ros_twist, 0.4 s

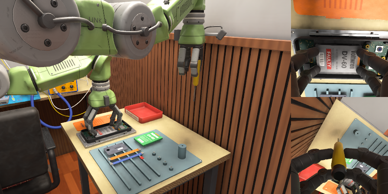R 627 -86 1061, 0 0 -100, -89 -46 0, 11, tips 19 -14 130, 18 13 131, -18 6 130, -18 -6 130. L 455 154 850, 0 0 -100, 99 -13 0, 64, tips 19 36 146, 18 -43 146, -18 -43 146, -18 40 147. Base. Camera 116 -478 1218, 61 72 -34, 76 -65 0

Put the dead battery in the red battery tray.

right_twist: {linear: {x: 0.000, y: 0.000, z: 0.000}, angular: {x: 0.00, y: 0.00, z: 0.00}}
right_gripper: {position: 0.000}
right_thumb: {thumb_x: 0.000, thumb_y: 0.000, thumb_z: 0.000}
right_index: {index_x: 0.000, index_y: 0.000, index_z: 0.000}
right_middle: {middle_x: 0.000, middle_y: 0.000, middle_z: 0.000}
right_ring: {ring_x: 0.000, ring_y: 0.000, ring_z: 0.000}
left_twist: {linear: {x: 0.000, y: -0.001, z: 0.008}, angular: {x: 0.00, y: 0.00, z: 0.00}}
left_gripper: {position: 0.049}
left_thumb: {thumb_x: 0.000, thumb_y: -0.057, thumb_z: -0.015}
left_index: {index_x: 0.000, index_y: 0.088, index_z: -0.021}
left_middle: {middle_x: 0.000, middle_y: 0.088, middle_z: -0.020}
left_ring: {ring_x: 0.000, ring_y: -0.079, ring_z: -0.023}
cmd_vel: {linear: {x: 0.000, y: 0.000}, angular: {z: 0.000}}
